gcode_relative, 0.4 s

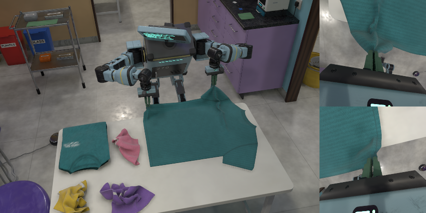R 527 -221 882, 15 0 -99, -2 -100 0, 5. L 474 232 940, 14 0 -99, -1 -100 0, 4. Base. Camera 2050 -341 2172, -75 10 -65, 17 98 -5

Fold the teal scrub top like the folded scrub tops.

T1 G91 G1 X26.5 Y0.3 Z6.5 A-0.1 B4.5 C-0.1 S7.0
T2 G91 G1 X53.2 Y-0.3 Z14.3 A0.1 B3.5 C-0.1 S0.2
